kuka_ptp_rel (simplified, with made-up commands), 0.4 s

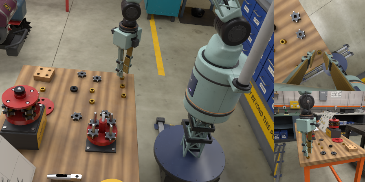R joints -4 34 140 -1 6 44, 524 32 54, 0 0 -100, -64 -77 0, 39. Torso joints 164. Camera 615 1255 924, -11 -77 -63, -99 4 13

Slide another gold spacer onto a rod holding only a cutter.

PTP_REL {A1 0.00, A2 1.70, A3 0.06, A4 -0.50, A5 -1.78, A6 0.50}
